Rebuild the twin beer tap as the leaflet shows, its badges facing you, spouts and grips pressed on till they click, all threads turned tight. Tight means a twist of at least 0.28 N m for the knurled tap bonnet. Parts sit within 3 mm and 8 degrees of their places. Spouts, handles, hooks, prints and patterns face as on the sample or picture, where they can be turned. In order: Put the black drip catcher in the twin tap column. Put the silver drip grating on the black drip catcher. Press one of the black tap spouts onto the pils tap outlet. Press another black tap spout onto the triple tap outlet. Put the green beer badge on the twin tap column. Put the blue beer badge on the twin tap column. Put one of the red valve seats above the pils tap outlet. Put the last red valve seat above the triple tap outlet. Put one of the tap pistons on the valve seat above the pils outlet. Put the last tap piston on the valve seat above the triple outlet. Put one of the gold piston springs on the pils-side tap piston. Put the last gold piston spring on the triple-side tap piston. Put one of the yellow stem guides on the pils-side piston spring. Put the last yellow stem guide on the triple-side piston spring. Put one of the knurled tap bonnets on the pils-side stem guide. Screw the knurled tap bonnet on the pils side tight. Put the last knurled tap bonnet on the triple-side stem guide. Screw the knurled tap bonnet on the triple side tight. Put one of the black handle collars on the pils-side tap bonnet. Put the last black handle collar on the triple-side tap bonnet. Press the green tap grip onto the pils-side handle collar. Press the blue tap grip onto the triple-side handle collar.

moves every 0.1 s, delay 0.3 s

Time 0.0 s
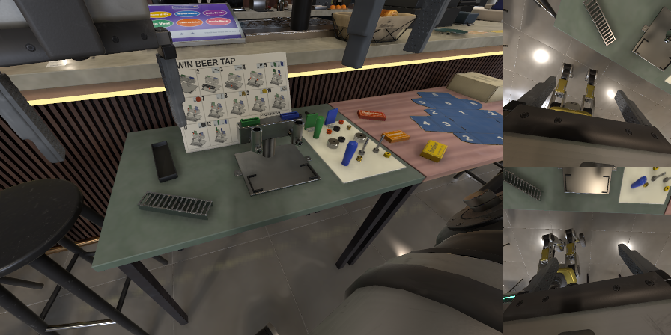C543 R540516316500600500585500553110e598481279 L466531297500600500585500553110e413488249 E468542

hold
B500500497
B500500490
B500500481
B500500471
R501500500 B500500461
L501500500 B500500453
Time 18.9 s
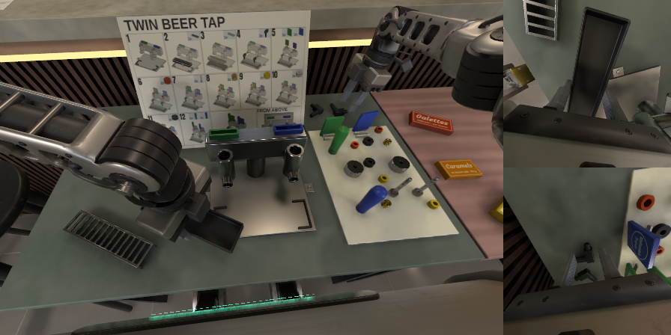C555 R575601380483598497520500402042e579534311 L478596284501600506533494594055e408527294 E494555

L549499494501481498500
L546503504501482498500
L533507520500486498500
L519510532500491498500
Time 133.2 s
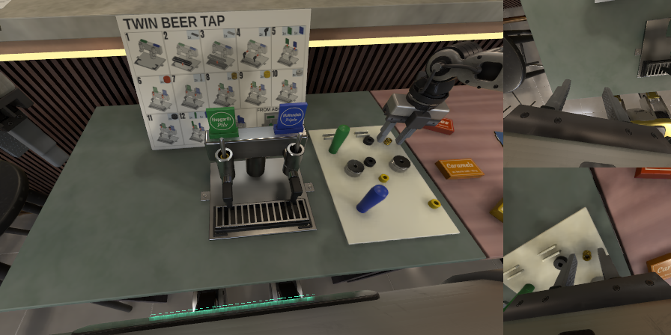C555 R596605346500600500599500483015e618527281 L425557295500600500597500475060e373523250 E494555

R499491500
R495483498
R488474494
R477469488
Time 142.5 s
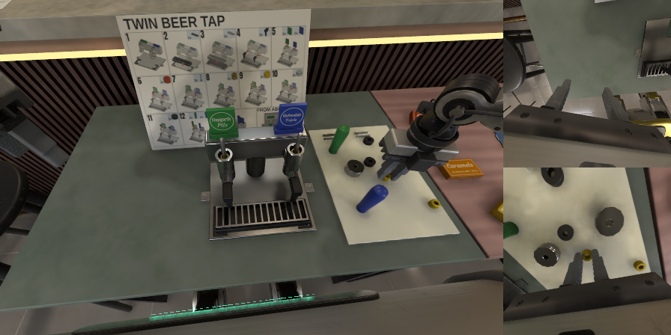C555 R581601315500600500599500483018e627528262 L425557295500600500597500475060e373523250 E494555

R459472482e492487520
R455478480e490488526
R454481481e485486532
R453482482
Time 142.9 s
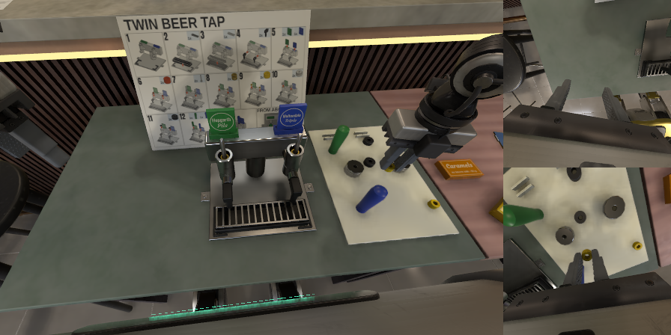C555 R571586311500600501599500483018e625524266 L425558295500600500597500475060e373523250 E494555

R452480485
R451480487
R450480491e461477541
R450480495e456474537
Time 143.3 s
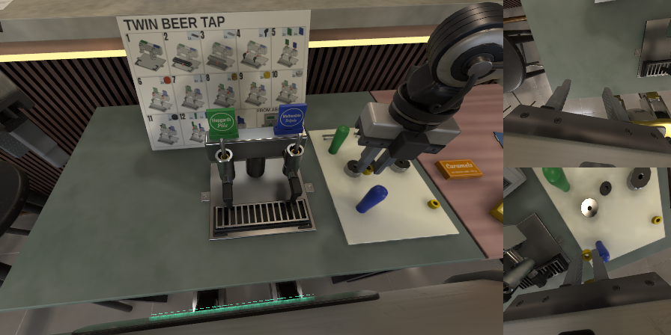C555 R551577303501600501599500483018e617517281 L425558296500600500597500475060e373523250 E494555

R450480499e453475532
R449480502
R449480505
R450480508
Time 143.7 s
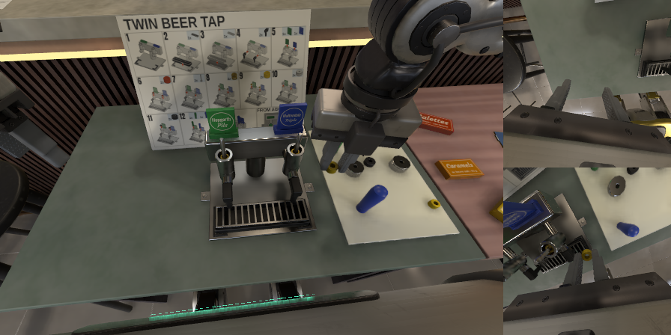C555 R530568300501600500599499483018e598506298 L425558295500600500597500475060e373523250 E494555

R451480510
R451481510e453487510
R454484510e456489506
R460488509e462493503
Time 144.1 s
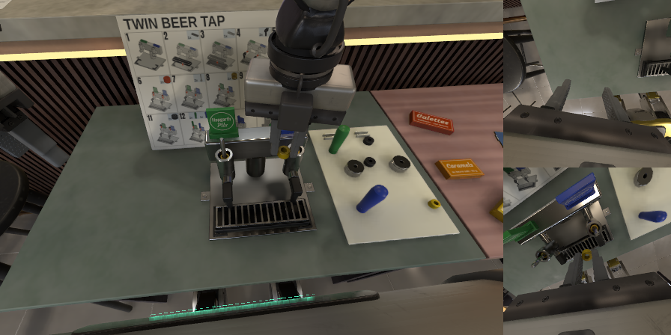C555 R508560302501600500599499483018e577500306 L425557295500600500597500475060e373523250 E494555

R475498506
R489506503
R497507501
hold
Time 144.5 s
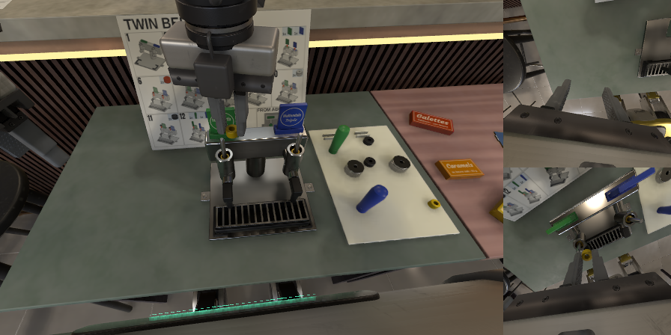C555 R490553306500600500599500483018e561496308 L425557295500600500597500475060e373523250 E494555

hold
hold
hold
hold
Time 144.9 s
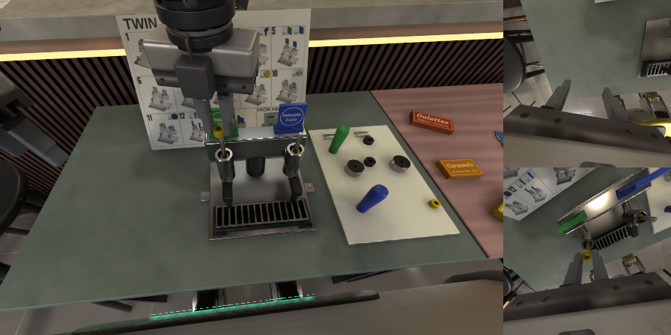C555 R488555307500600500599500483018e560497309 L425557296500600500597500475060e373523250 E494555

hold
R501504500500500500494
R501508499
R501510499
R500511500
R500516500
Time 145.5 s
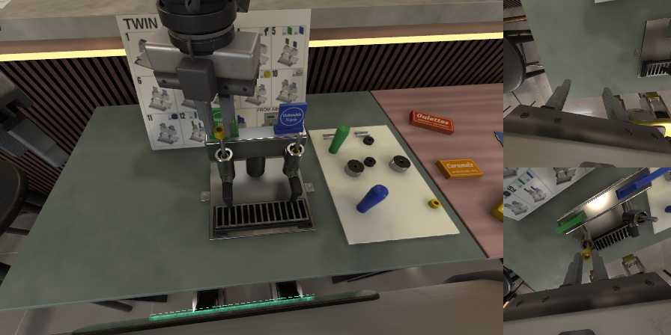C555 R488557306500600500599500483018e560498309 L425557295500600500597500475060e373523250 E494555

R500520500
R500520500
R500517500
R500512500
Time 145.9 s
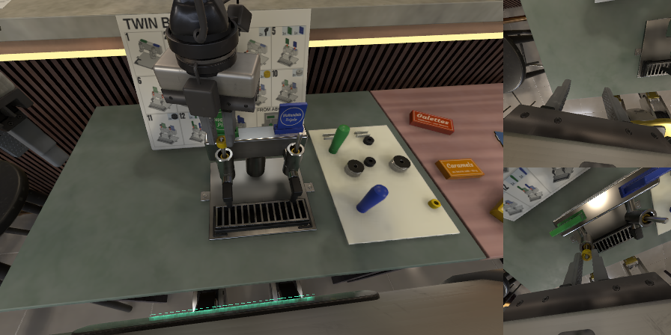C555 R489564306500600500599500483018e560501310 L425557295500600500597500475060e373523250 E494555

R500508500
R500505500
hold
hold
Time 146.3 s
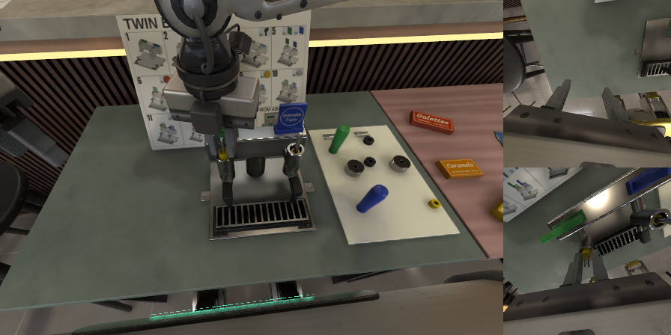C555 R488569306500600500599500483018e560504311 L425557295500600500597500475060e373523250 E494555

R500501500500500500515
hold
hold
hold
R500496500
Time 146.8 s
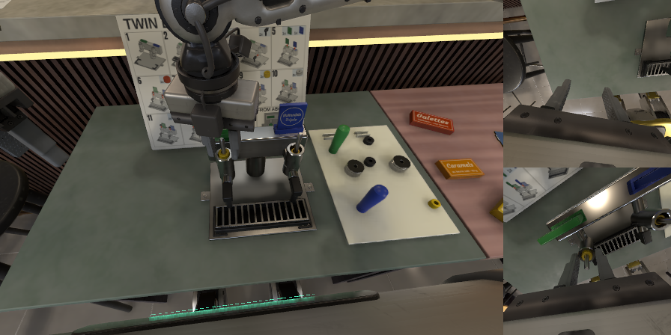C555 R488570306500600500599500483033e560504311 L425557295500600500597500475060e373523250 E494555

R500490500
R502480500
R505468500e507482493
R515463499
R528464498
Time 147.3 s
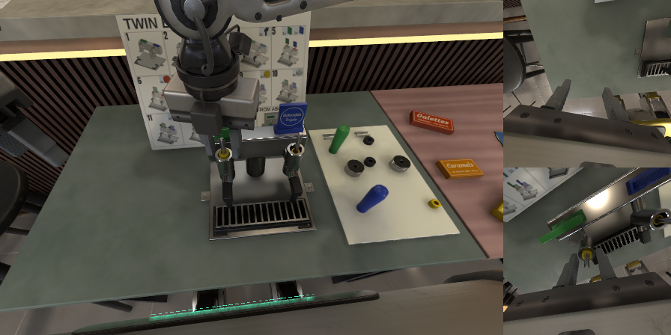C555 R489567306500600500599500483033e560502311 L425557295500600500597500475060e373523250 E494555

R541476497
R549491497
R553503497
R553510497e552512482
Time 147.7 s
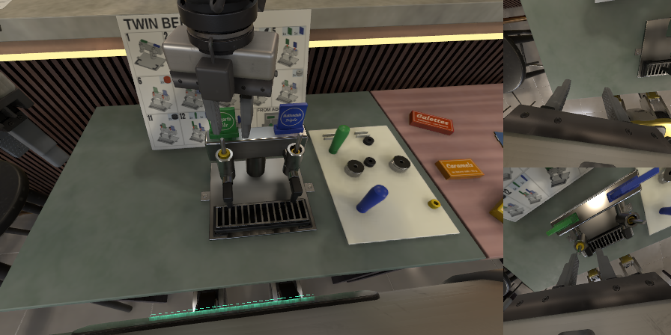C555 R497552306500600501599501483033e572496306 L425557295500600500597500475060e373523250 E494555

R553512497e550514478
R553512496e549517473
R553512496e547520469
R553512497e544521464
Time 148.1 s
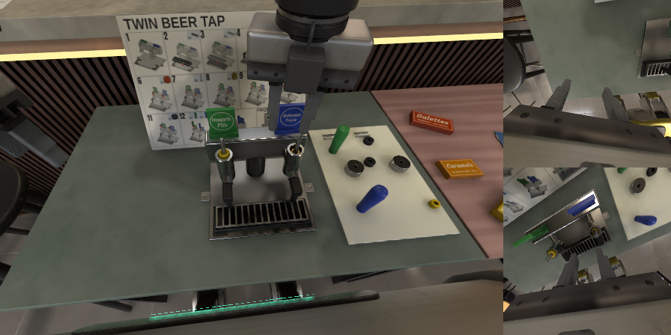C555 R519554304499600501599501483033e594501299 L425558295500600500597500475060e373523250 E494555

R552512497499501499510
R552512497
R553513497
R553512497
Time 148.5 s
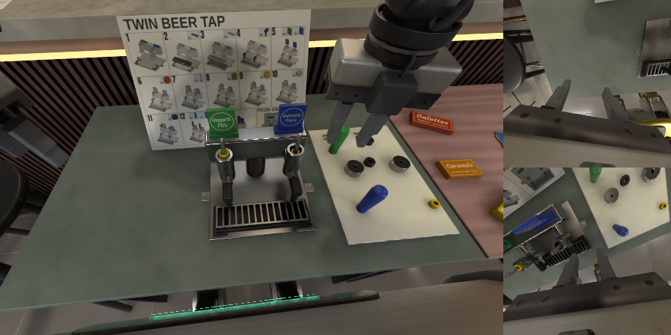C555 R542559303499600500599501483033e614511283 L425558295500600500597500475060e373523250 E494555

R553512496
R553512497
R552513497
R551514497
